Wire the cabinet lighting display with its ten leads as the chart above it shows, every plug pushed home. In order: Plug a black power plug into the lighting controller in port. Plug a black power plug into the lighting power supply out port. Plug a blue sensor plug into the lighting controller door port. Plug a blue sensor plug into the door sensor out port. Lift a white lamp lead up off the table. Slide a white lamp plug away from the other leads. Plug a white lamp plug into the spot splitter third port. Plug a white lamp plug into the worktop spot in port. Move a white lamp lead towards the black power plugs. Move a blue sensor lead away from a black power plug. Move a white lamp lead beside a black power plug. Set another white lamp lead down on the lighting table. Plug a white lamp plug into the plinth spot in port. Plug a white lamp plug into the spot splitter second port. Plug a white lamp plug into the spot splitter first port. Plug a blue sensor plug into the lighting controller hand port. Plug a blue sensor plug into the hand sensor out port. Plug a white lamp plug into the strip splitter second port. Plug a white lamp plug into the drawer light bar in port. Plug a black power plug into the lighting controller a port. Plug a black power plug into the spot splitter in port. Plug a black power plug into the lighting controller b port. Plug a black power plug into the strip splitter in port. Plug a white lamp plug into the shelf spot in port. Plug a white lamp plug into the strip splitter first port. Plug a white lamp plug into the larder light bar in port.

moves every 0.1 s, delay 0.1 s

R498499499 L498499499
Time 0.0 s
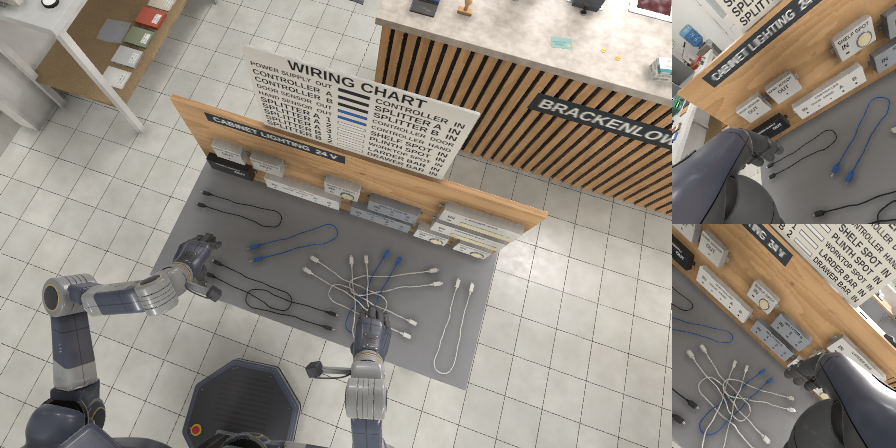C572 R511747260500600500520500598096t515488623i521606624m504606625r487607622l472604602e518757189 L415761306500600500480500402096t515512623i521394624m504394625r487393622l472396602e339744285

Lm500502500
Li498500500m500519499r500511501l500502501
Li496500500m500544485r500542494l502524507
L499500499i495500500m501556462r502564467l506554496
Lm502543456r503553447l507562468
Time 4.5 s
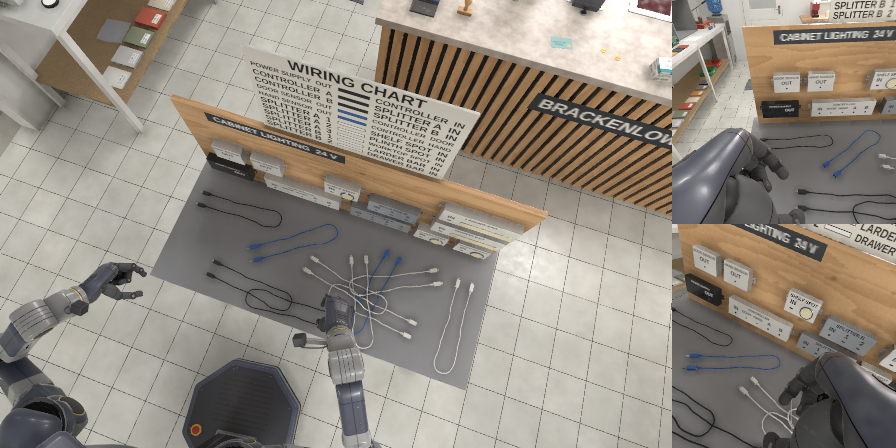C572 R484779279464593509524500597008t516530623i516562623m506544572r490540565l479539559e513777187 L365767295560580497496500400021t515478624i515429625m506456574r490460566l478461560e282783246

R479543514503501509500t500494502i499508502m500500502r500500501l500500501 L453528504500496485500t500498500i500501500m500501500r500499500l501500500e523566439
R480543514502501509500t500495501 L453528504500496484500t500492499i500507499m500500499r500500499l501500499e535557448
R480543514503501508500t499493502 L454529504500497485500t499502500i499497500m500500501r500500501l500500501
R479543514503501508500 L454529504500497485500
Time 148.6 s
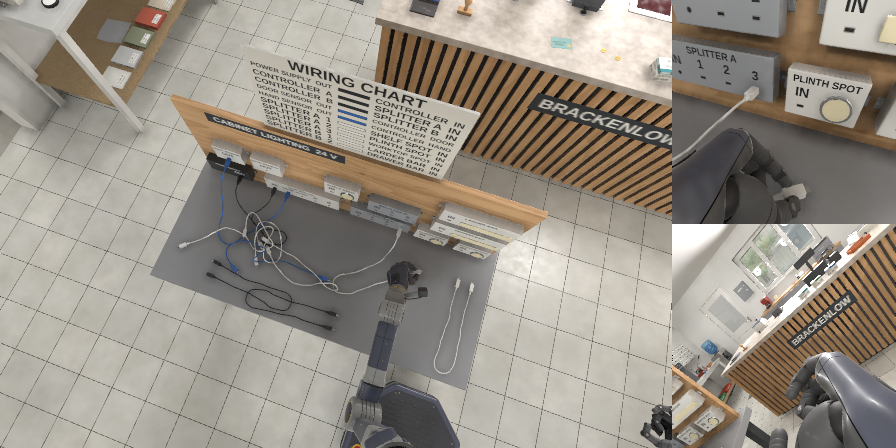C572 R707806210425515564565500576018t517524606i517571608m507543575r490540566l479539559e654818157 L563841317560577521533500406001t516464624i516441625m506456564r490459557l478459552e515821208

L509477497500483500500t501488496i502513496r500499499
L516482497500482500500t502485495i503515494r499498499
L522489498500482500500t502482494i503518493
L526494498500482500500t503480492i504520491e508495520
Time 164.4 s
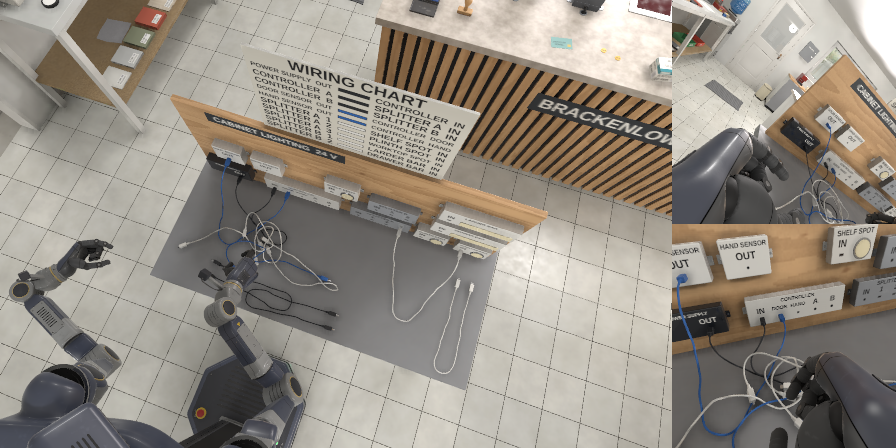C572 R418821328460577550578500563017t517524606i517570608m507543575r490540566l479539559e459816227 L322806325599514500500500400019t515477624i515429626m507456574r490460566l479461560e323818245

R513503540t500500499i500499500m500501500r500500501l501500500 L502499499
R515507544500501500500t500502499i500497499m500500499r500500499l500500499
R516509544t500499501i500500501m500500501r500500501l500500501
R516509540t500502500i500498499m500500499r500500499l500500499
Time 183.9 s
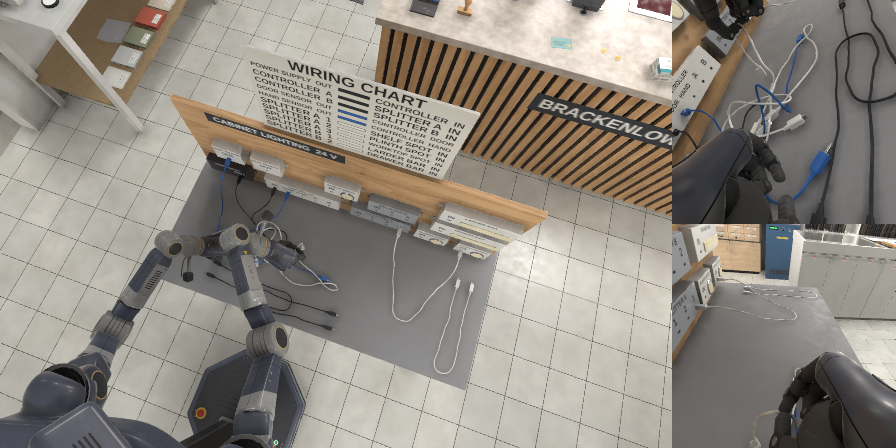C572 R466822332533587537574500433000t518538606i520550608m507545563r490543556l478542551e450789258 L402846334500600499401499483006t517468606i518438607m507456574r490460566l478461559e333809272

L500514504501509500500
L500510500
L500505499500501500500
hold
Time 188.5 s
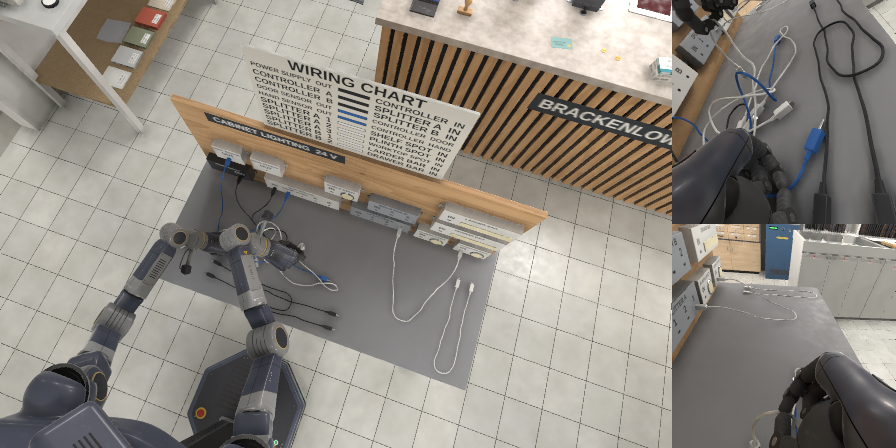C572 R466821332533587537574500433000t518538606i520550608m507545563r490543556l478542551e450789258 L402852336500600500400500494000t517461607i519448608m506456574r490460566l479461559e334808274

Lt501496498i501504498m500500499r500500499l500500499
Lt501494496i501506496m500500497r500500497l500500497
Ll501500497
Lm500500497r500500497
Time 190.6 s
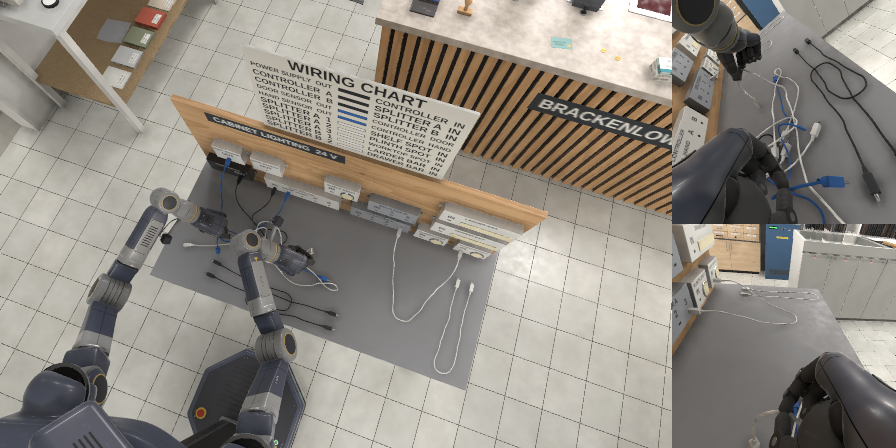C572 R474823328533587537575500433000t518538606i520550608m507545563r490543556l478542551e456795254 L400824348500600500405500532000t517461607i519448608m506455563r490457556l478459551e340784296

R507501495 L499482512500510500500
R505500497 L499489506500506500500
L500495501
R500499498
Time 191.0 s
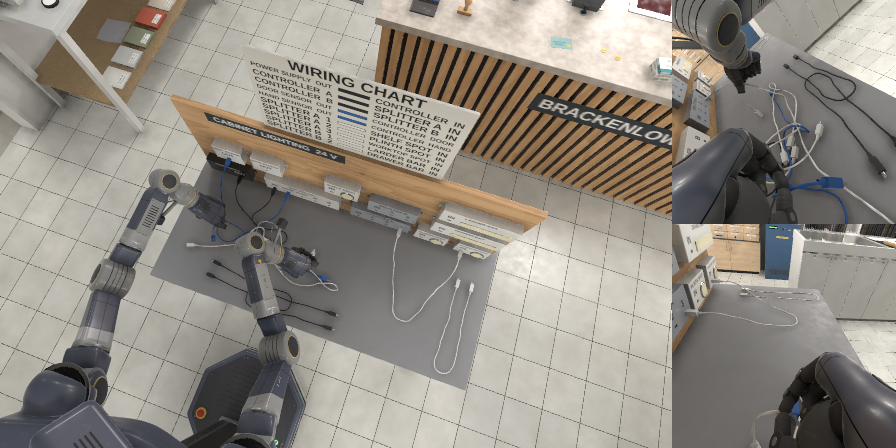C572 R476824327533587537574500433000t518538606i520550608m507545563r490543556l478542551e457796253 L400818353500600500410501544000t517461607i519448608m506455563r490457556l478459551e345776300

hold
hold
hold
hold
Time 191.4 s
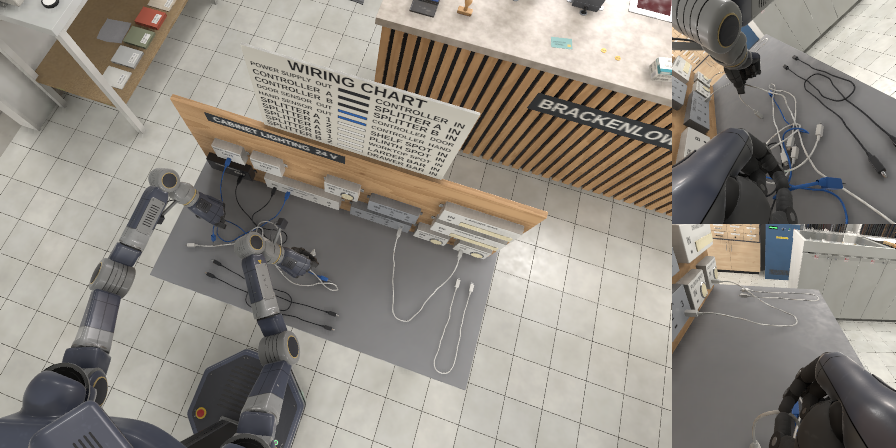C572 R476824327534587537574500433000t518538606i520550608m507545563r490543556l478542551e457796253 L400818353500600500410500544000t517461607i519448608m506455563r490457556l478459551e345776300

hold
hold
hold
hold
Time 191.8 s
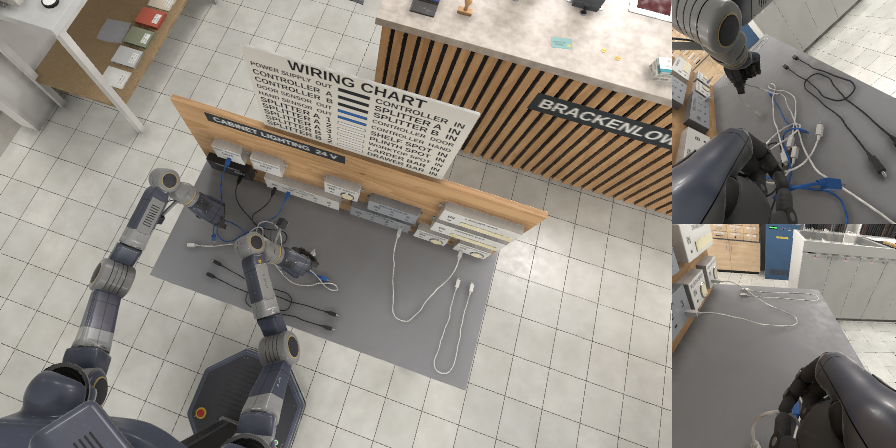C572 R476824327533587537574500433000t518538606i520550608m507545563r490543556l478542551e457796253 L400818353500600500410500544000t517461607i519448608m506455563r490457556l478459551e345776300

hold
hold
hold
R509497497500501500500
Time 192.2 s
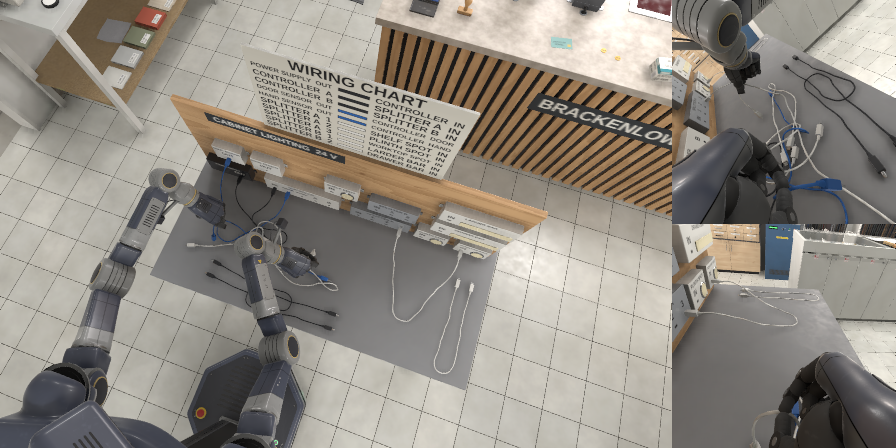C572 R476824327533587537574500433000t518538606i520550608m507545563r490543556l478542551e457796253 L400818353500600500410500544000t517461607i519448608m506455563r490457556l478459551e345776300

R518495495
R525493493500502500500e515499498
R529492493500503500500e517498498
R532491493500503500500e516498498
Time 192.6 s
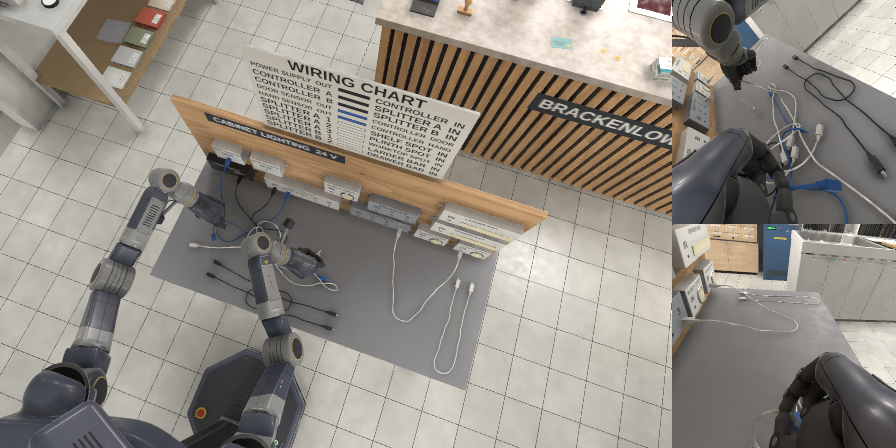C572 R484822325534587536573500431000t518538606i520550608m507545563r490543556l478542551e463796252 L400818353500600500410500544000t517461607i519448608m506455563r490457556l478459551e345776300

R532491492501503500500e515498497
R532491492501503500500
R532491492500503500500
R532491492500503499500
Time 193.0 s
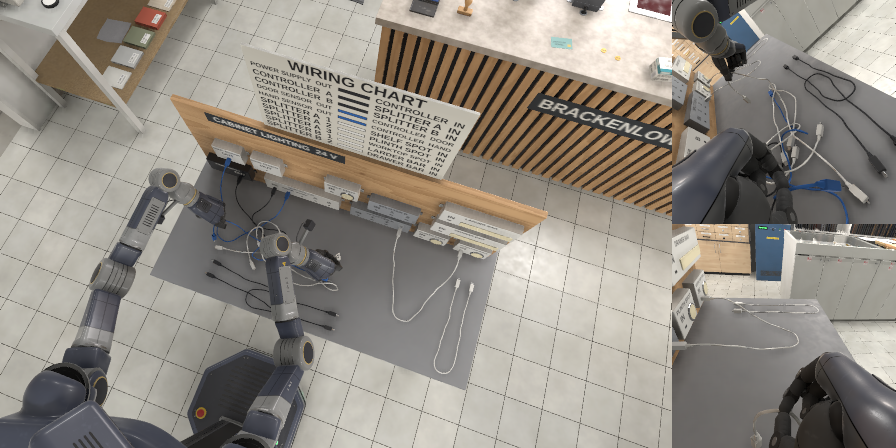C572 R499818322536587535570500428000t518538606i520550608m507545563r490543556l478542551e469796250 L400818353500600500410500544000t517461607i519448608m506455563r490457556l478459551e345776300

R532491492500503499500
R532491492500503500500
R530491493500503500500
R525492494500503500500
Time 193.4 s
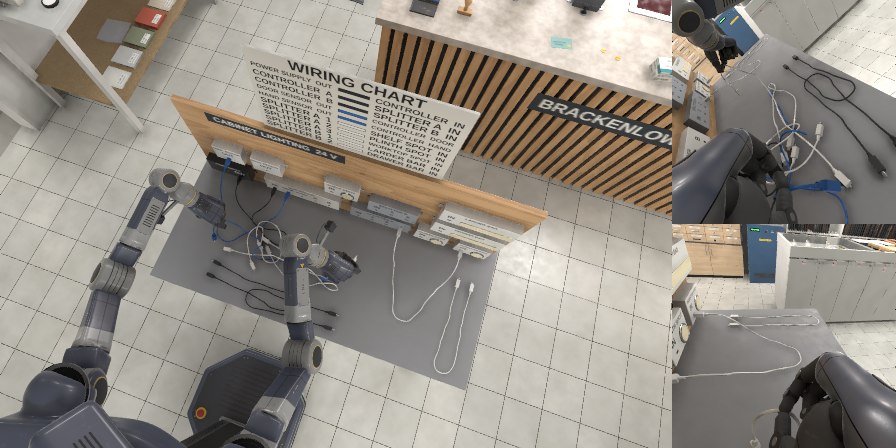C572 R513815319537587533566500425000t518538606i519550608m507545563r490543556l478542551e475794249 L400818353500600500410500543000t517461607i519448608m506455563r490457556l478459551e345776300

R519494494
R511496496
hold
hold
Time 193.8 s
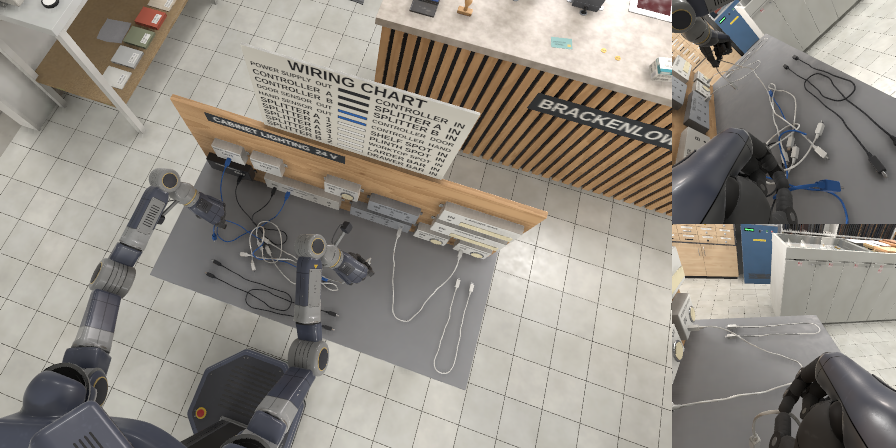C572 R520813318538587532565500424000t518538606i519550608m507545563r490543556l478542551e477793249 L400818353500600500410500543000t517461607i519448608m506455563r490457556l478459551e345776300

hold
hold
hold
R499500499
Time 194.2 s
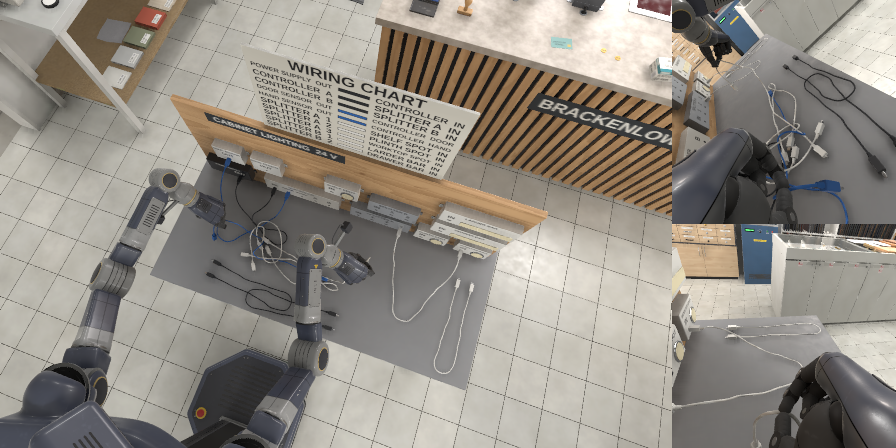C572 R520813318538587532565500424000t518538606i519550608m507545563r490543556l478542551e477793249 L400818353500600500410500544000t517461607i519448608m506455563r490457556l478459551e345776300

hold
hold
R499499499
hold
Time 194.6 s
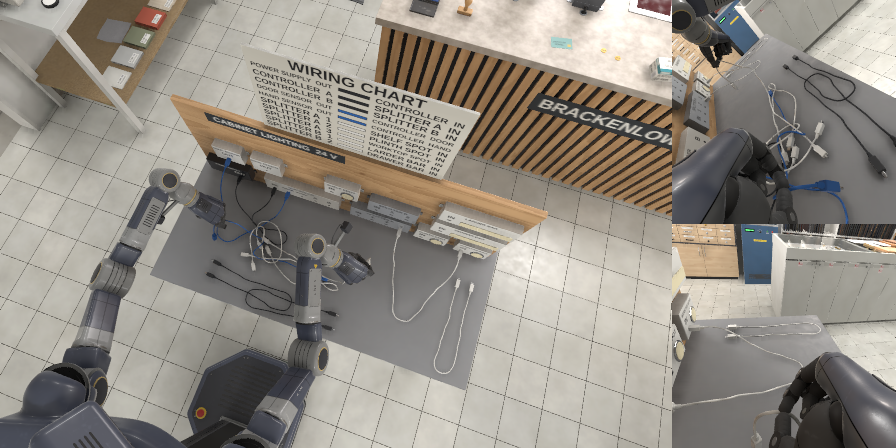C572 R519813318538587532565500424000t518538606i519550608m507545563r490543556l478542551e477793249 L400818353500600500410500544000t517461607i519448608m506455563r490457556l478459551e345776300

hold
hold
hold
hold
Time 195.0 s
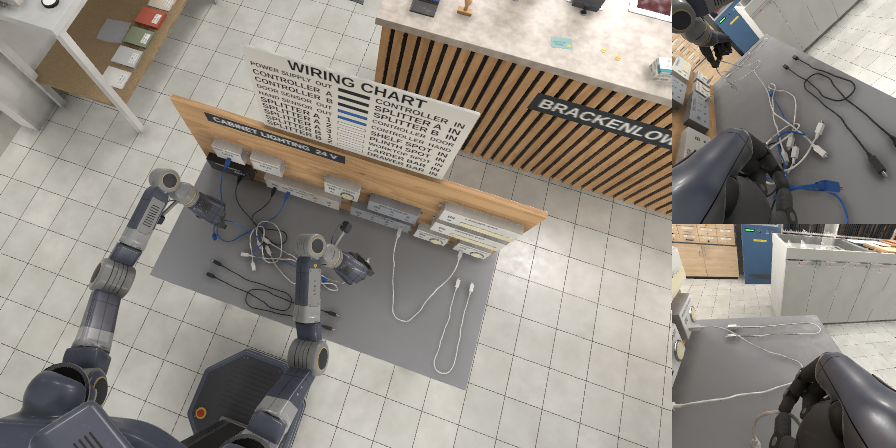C572 R519813318538587532565500424000t518538606i519550608m507545563r490543556l478542551e477793249 L400818353500600500410500544000t517461607i519448608m506455563r490457556l478459551e345776300

hold
hold
hold
hold
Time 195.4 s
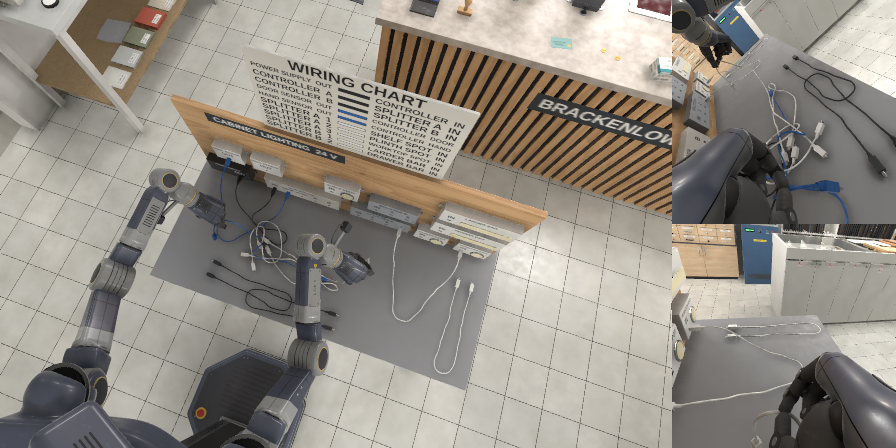C572 R519813318538587532565500424000t518538606i519550608m507545563r490543556l478542551e477793249 L400818353500600500410500544000t517461607i519448608m506455563r490457556l478459551e345776300

hold
hold
hold
hold
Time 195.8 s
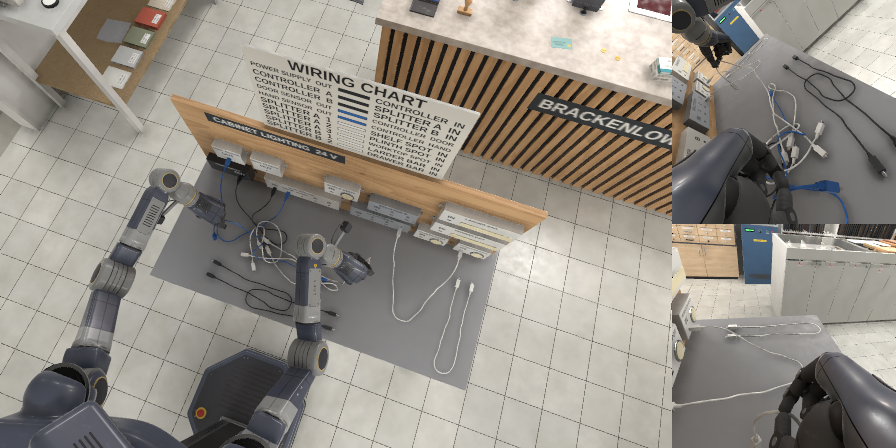C572 R519813318538587532565500424000t518538606i519550608m507545563r490543556l478542551e477793249 L400818353500600500410500543000t517461607i519448608m506455563r490457556l478459551e345776300

hold
hold
hold
hold
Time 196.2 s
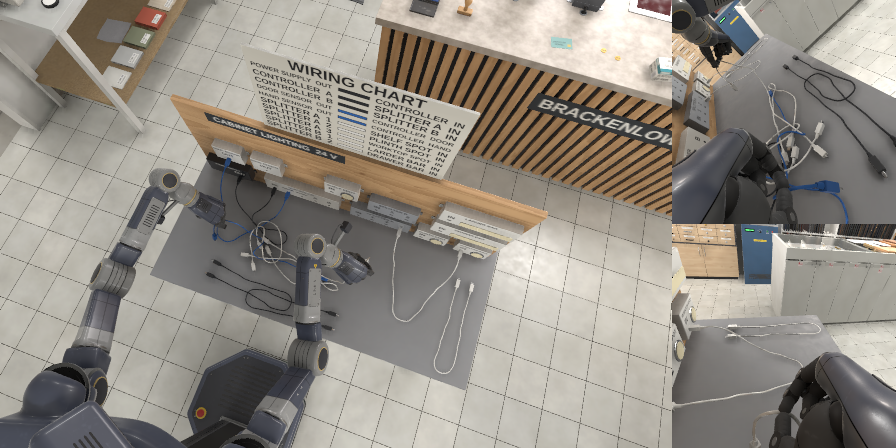C572 R519813318538587532565500424000t518538606i519550608m507545563r490543556l478542551e477793249 L400818353500600500410500544000t517461607i519448608m506455563r490457556l478459551e345776300

hold
hold
hold
L502492495
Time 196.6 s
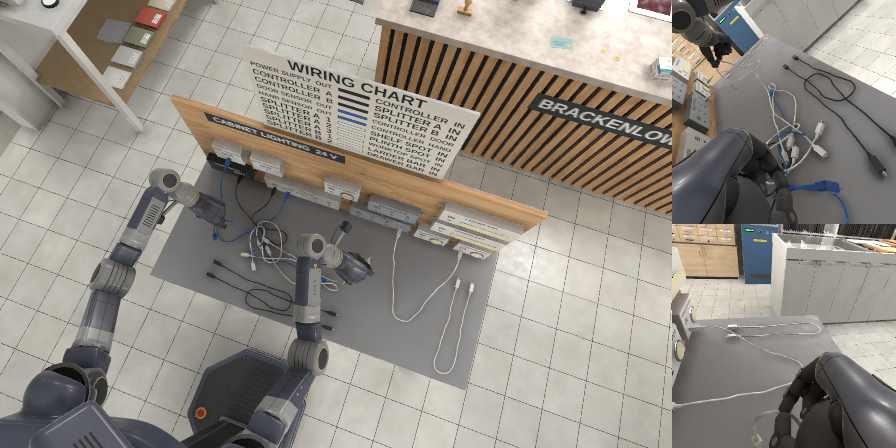C572 R519813318538587532565500424000t518538606i519550608m507545563r490543556l478542551e477793249 L400818353500600500410500544000t517461607i519448608m506455563r490457556l478459551e345776300

L505485492
L507480491
L509477490
L509475489
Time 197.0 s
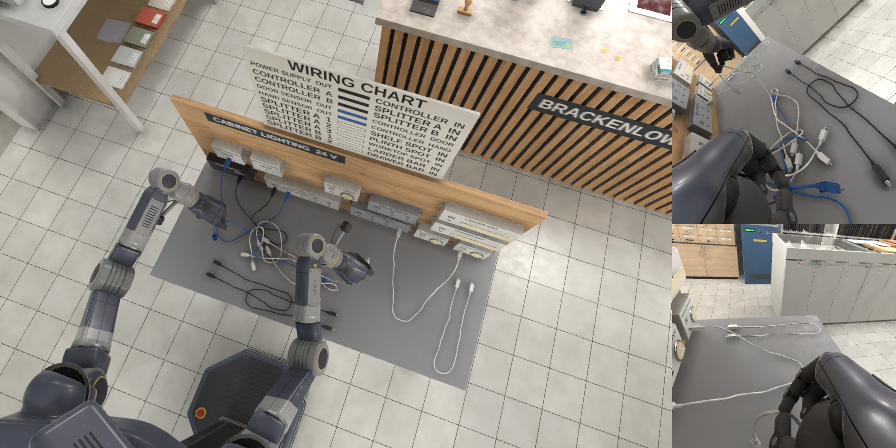C572 R519813318538587532565500424000t518538606i519550608m507545563r490543556l478542551e477793249 L403811350500600500410500544000t517461607i519448608m506455563r490457556l478459551e345776300

L509475488
L509475488
L509476489e502490504
L508479490
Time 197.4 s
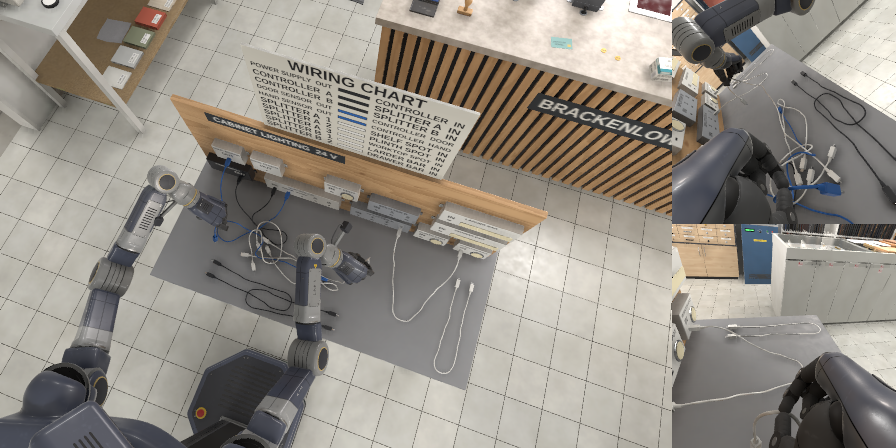C572 R519813318538587532565500424000t518538606i519550608m507545563r490543556l478542551e477793249 L407800346500600500410500543000t517461607i519448608m506455563r490457556l478459551e345773301

L506483492
L504490495
hold
hold
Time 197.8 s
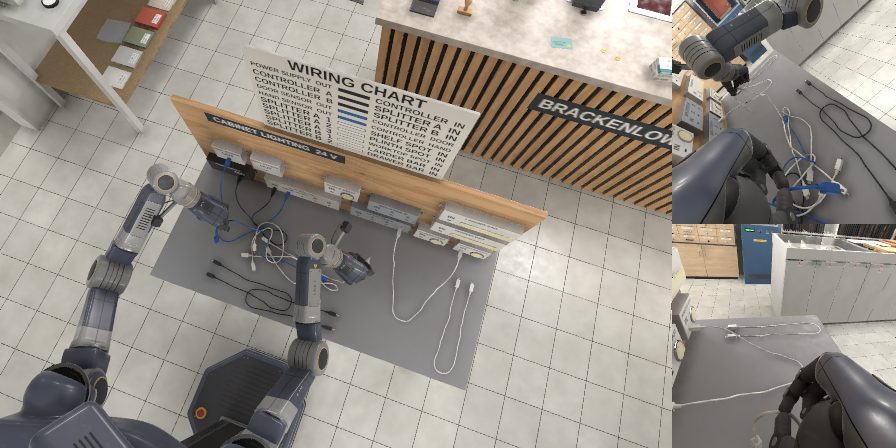C572 R519813318538587532565500424000t518538606i519550608m507545563r490543556l478542551e477793249 L409795343500600500410500544000t517461607i519448608m506455563r490457556l478459551e345772301

hold
hold
hold
hold
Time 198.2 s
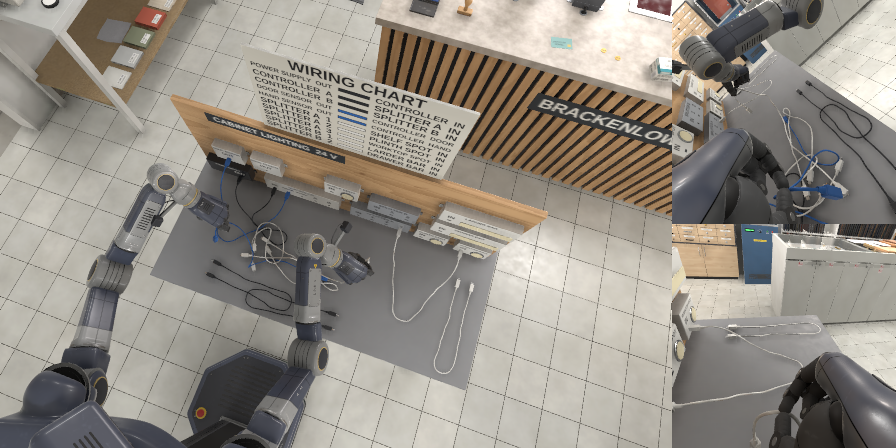C572 R519813318538587532565500424000t518538606i519550608m507545563r490543556l478542551e477793249 L409795343500600500410500544000t517461607i519448608m506455563r490457556l478459551e345772301

hold
hold
hold
hold
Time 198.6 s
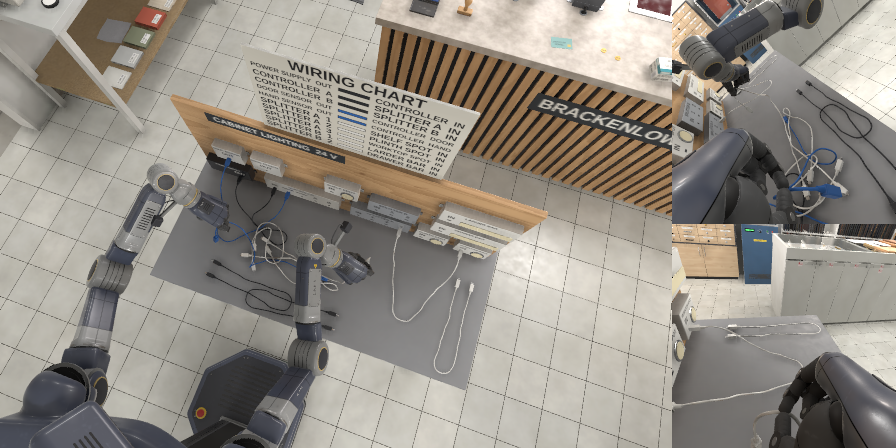C572 R519813318538587532565500424000t518538606i519550608m507545563r490543556l478542551e477793249 L409795343500600500410500544000t517461607i519448608m506455563r490457556l478459551e345772301

hold
hold
hold
hold
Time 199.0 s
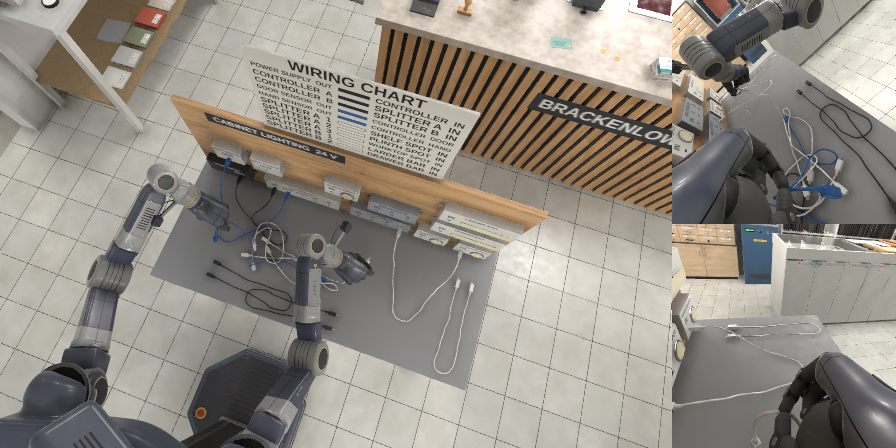C572 R519813318538587532565500424000t518538606i519550608m507545563r490543556l478542551e477793249 L409795343500600500410500544000t517461607i519448608m506455563r490457556l478459551e345772301

hold
hold
L496501488500501500500
L491504476500502500500
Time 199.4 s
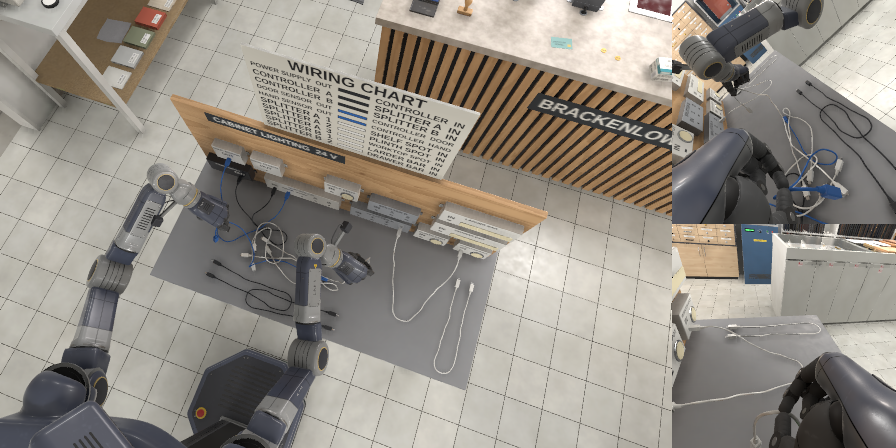C572 R519813318538587532565500424000t518538606i519550608m507545563r490543556l478542551e477793249 L409795343500600500410500544000t517461607i519448608m506455563r490457556l478459551e344773301

L487507467500502500500
L484510463500503500500e478524486
L482515465500503500500e472519485
L480521469500503500500e473520482
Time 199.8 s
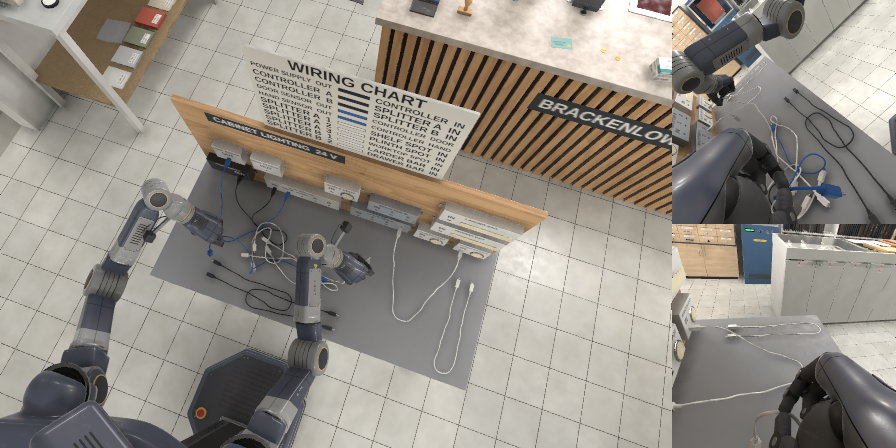C572 R519813318538587532565500424000t518538606i519550608m507545563r490543556l478542551e477793249 L403799329500600501412500547000t517461607i519448608m506455563r490457556l478459551e334784294

L477527477499503500500e474517482
L476532485499503500500e476513482
L475535493499504500500e482513483
L475535498500504500500e488513484
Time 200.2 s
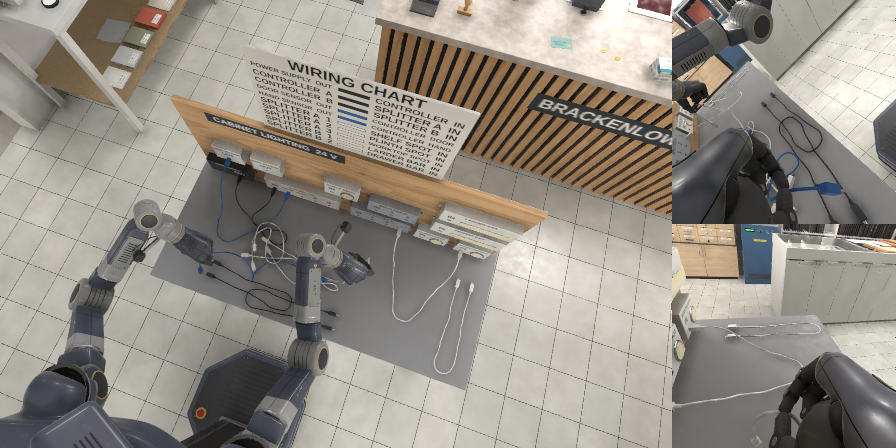C572 R519813318538587532565500424000t518538606i519550608m507545563r490543556l478542551e477793249 L393811321500600500414500551000t517461607i519448608m506455563r490457556l478459551e323791286

L475535502500503500500e491512486
L475534506500503500500
L475534508500503501500
L475533510500503501500
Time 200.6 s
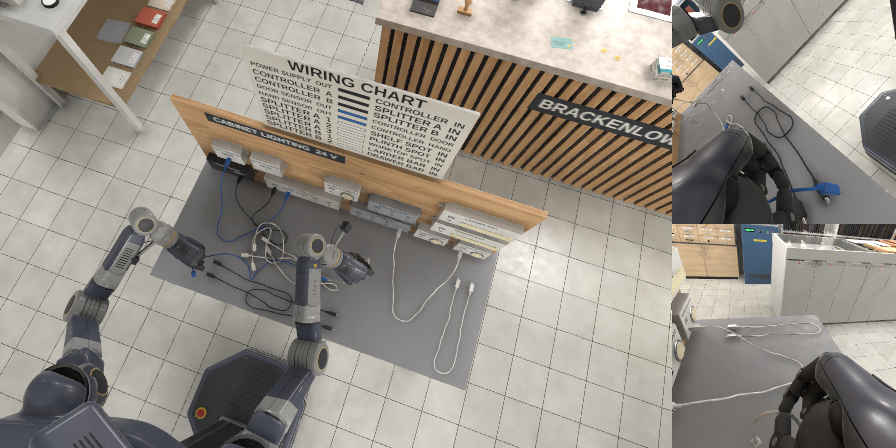C572 R519813318538587532565500424000t518538606i519550608m507545563r490543556l478542551e477793249 L382827323501600500417501555000t517461607i519448608m506455563r490457556l478459551e319796280

L476532512500503500500
L477532512500503500500
L480531510501503500500
L485528507501503501500
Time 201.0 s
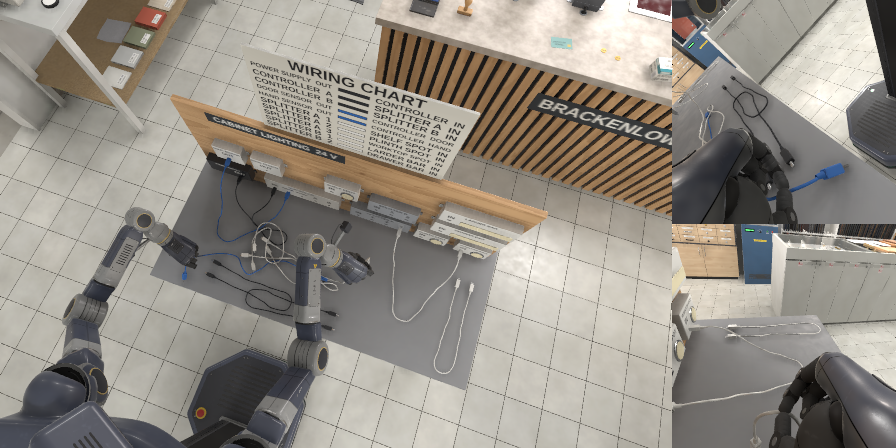C572 R519813318538587532565500424000t518538606i519550608m507545563r490543556l478542551e477793249 L371842328501600499419501559000t517461607i519448608m506455563r490457556l478459551e319797279

L490523505
L494516503500501500500e502497504
L497508501t501498498i501501498m500500502r500501502l500500501e501496503
Lt500505499i499493499m500501507r500501503l500501503
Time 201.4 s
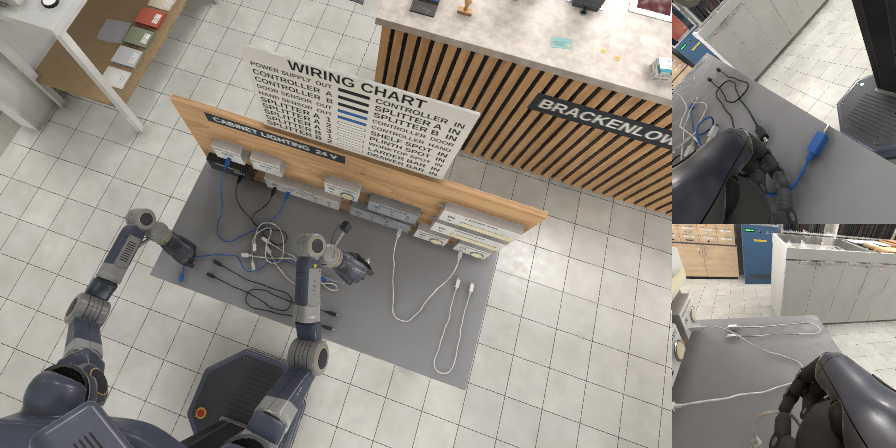C572 R519813318538587532565500424000t518538606i519550608m507545563r490543556l478542551e477793249 L367851330500600499421501561000t517461607i519448608m506455563r490457556l478459551e320796280

Lt500509500i498488500m500500507r500502508l500501505
Lt500510501i498488501m500501508r500501505l500501504
Lt500507500m500502504
Lt500503500i500498500m500501504r500500502l500500502
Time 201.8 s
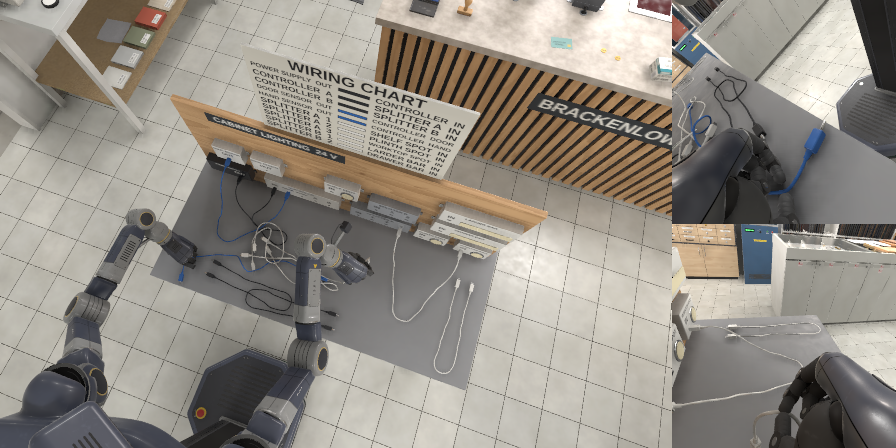C572 R519813318538587532565500424000t518538606i519550608m507545563r490543556l478542551e477793249 L367851331500600500421500561008t517469607i518436608m506456571r490459562l478460556e320796280

hold
Lr500500502
Lr500500502l501500501
hold
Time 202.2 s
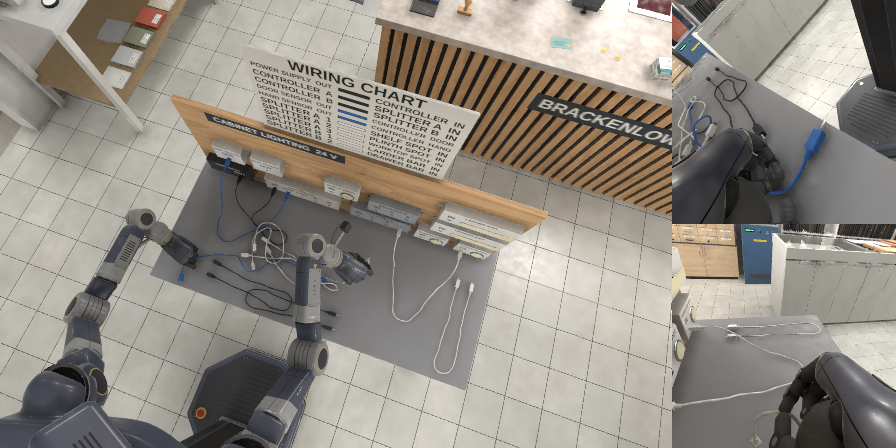C572 R519813318538587532565500424000t518538606i519550608m507545563r490543556l478542551e477793249 L367851331500600500421500561010t517471607i518435608m506457574r490459565l479460558e320796280

Lr500501501
Lr500501501l500501501
L500498498t500501500i500499500
L500491498
L500482499l500500501
L502475501
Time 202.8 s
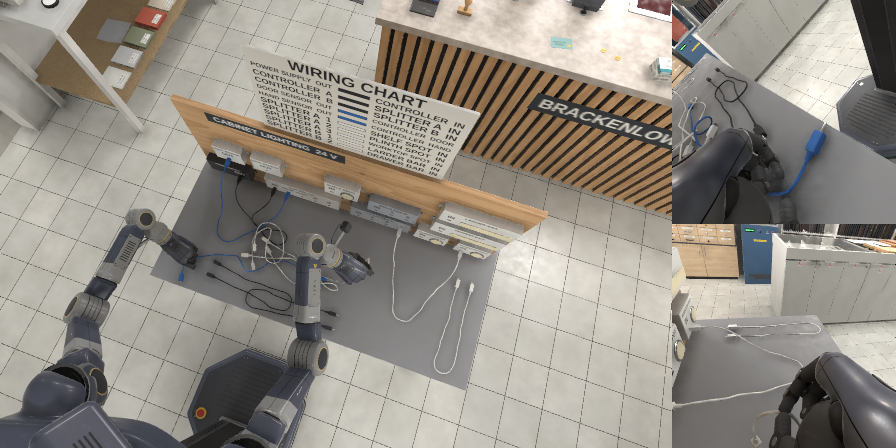C572 R519813318538587532565500424000t518538606i519550608m507545563r490543556l478542551e477793249 L367849330500600500421500561011t517472607i518435608m506457574r490460566l478461559e319796280

L505471502
L512466504500496500500
L520463507500491500500
L530468510500489500500e509488515
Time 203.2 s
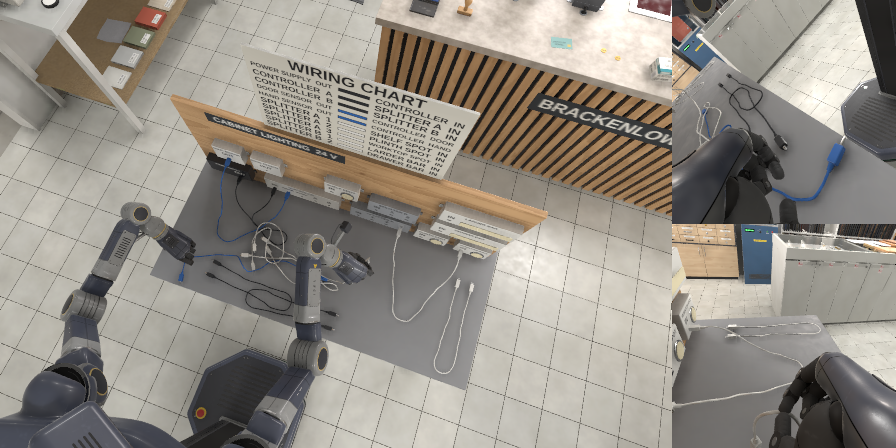C572 R519813318538587532565500424000t518538606i519550608m507545563r490543556l478542551e477793249 L371835333500600500418500558011t517472607i518434608m506457574r490460566l478461560e320792283

L538476511500489500500
L543483512500489500500
L545487513500488500500
L545490513501488500500
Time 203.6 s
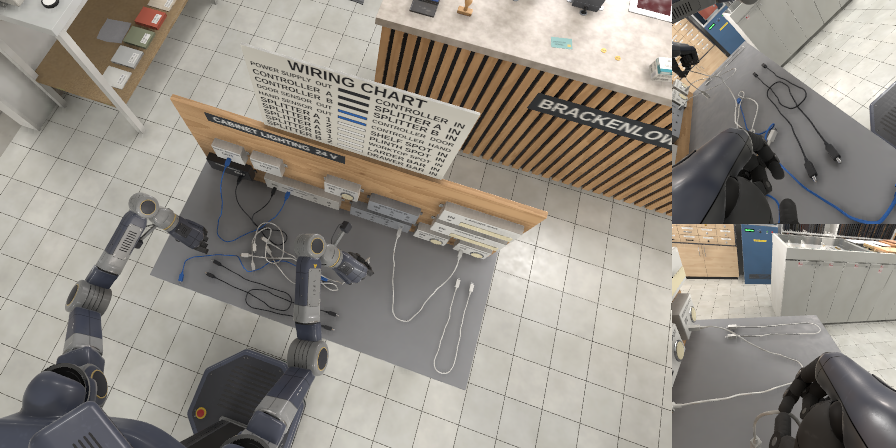C572 R519813318538587532565500424000t518538606i519550608m507545563r490543556l478542551e477793249 L388826338500600499410500543011t517472607i518434608m506457574r490460566l478461560e328788290

L545492512501489500500
L545496512501489499500
L544502513501488499500e527491511
L540508512501489500500
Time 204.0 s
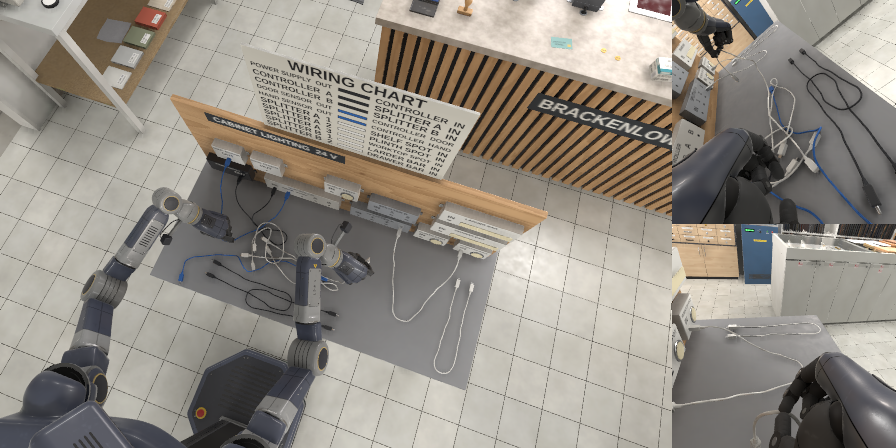C572 R519813318538587532565500424000t518538606i519550608m507545563r490543556l478542551e477793249 L408824344500600500404500527011t517472607i518434608m506457574r490460566l478461560e340785295

L534512510501491500500
L526513508501493499500
L518510506
L509506503501498500500
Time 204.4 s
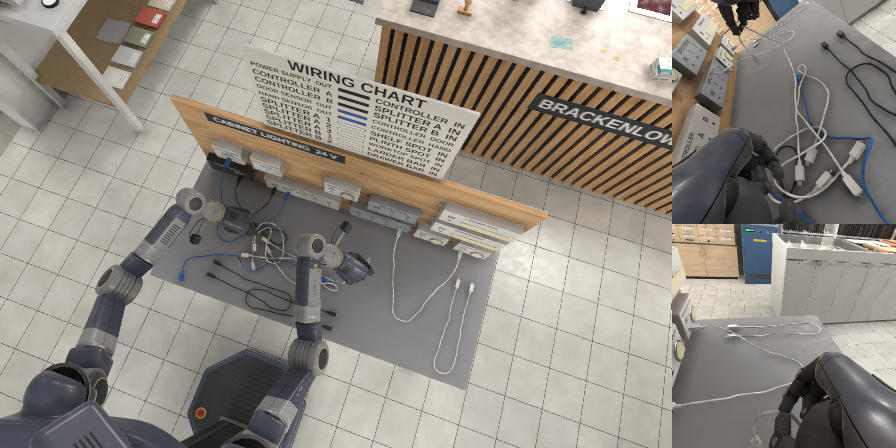C572 R519813318538587532565500424000t518538606i519550608m507545563r490543556l478542551e477793249 L422829349500600500401500514011t517472607i518434608m506457574r490460566l478461560e349783297

hold
hold
L499499498
hold
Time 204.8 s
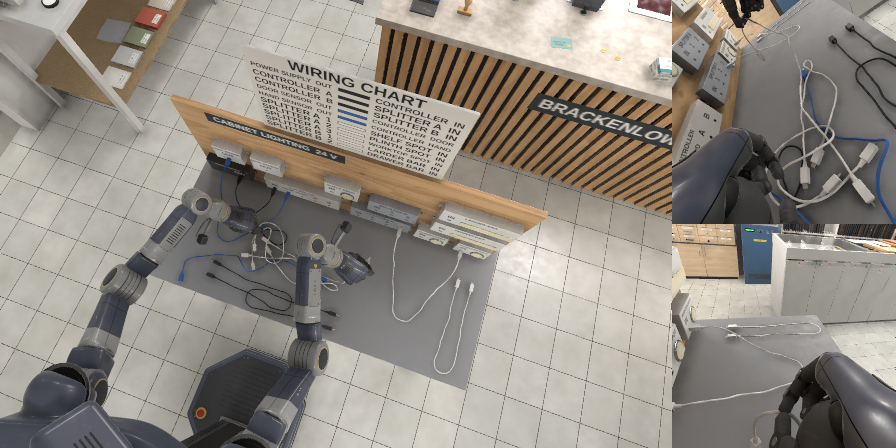C572 R519813318538587532565500424000t518538606i519550608m507545563r490543556l478542551e477793249 L423830349500600500401500513011t517472607i518434608m506457574r490460566l478461560e350783297

hold
hold
L508505496500502500500t500499500i500501500
L518512493500504500500
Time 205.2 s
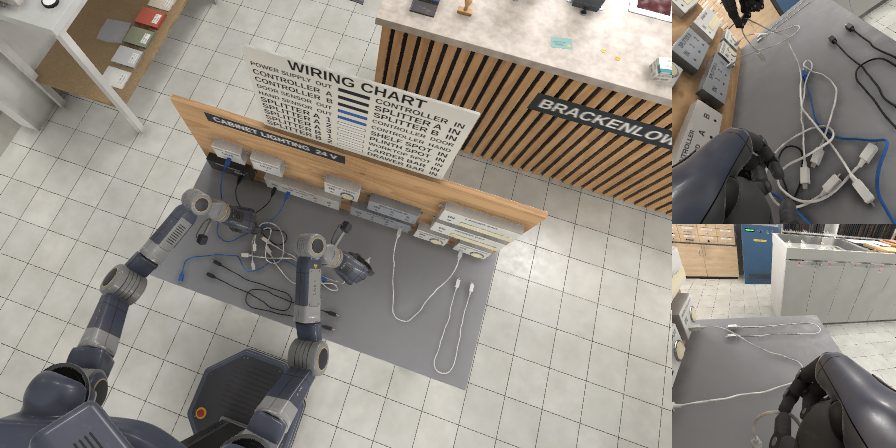C572 R519813318538587532565500424000t518538606i519550608m507545563r490543556l478542551e477793249 L424830349500600500401500514011t517472607i518434608m506457574r490460566l478461560e351784297

L525517490500506500500
L528520489500506500500
L524521491500505500500
L516520493500505500500
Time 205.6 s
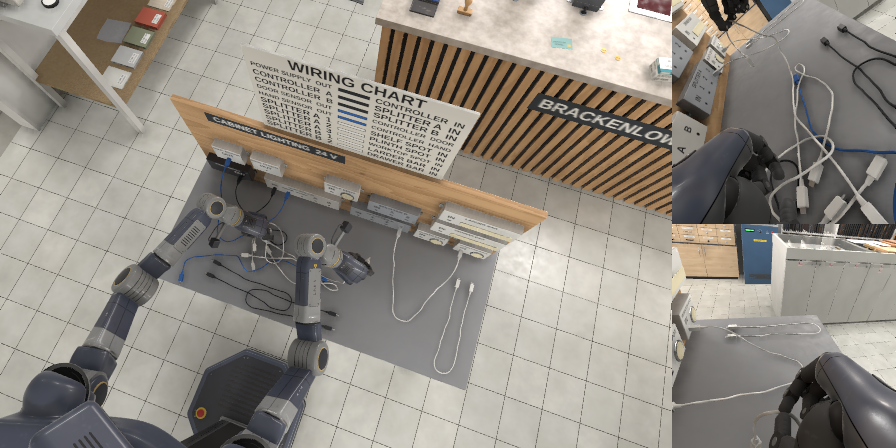C572 R519813318538587532565500424000t518538606i519550608m507545563r490543556l478542551e477793249 L435838345500600500402500522010t517471607i518435608m506457574r490460566l478461560e362783296

L508518495
L502514497
L499508498
hold
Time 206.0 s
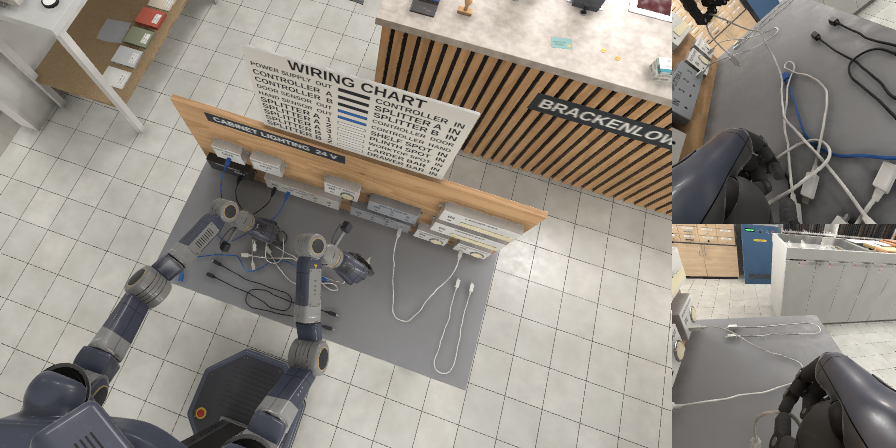C572 R519813318538587532565500424000t518538606i519550608m507545563r490543556l478542551e477793249 L438846344500600499403500525010t517471607i518435608m506457574r490460566l478461560e367783295

hold
Lt500496500i500505500
hold
Lt500496500i500505500
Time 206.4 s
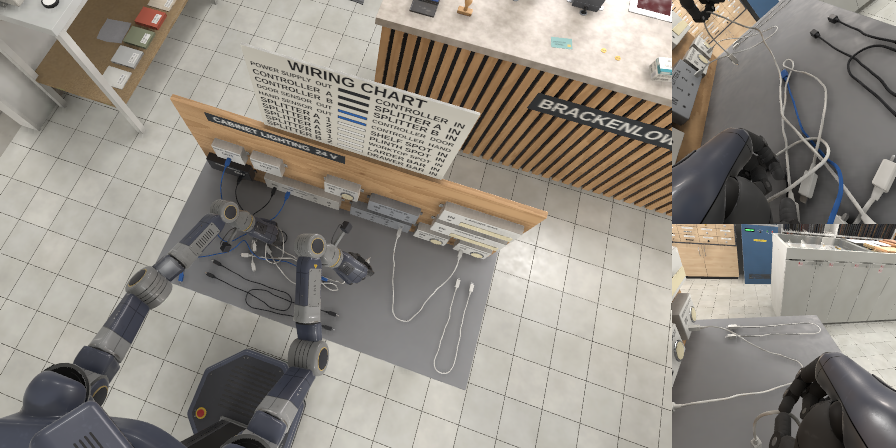C572 R519813318538587532565500424000t518538606i519550608m507545563r490543556l478542551e477793249 L438846344500600500403500525007t517469607i518437608m506457574r490460566l478461560e367783295

Lt500497500i501505500
Li501505500
Lt500498500i501506500
Lt500498500i500506500
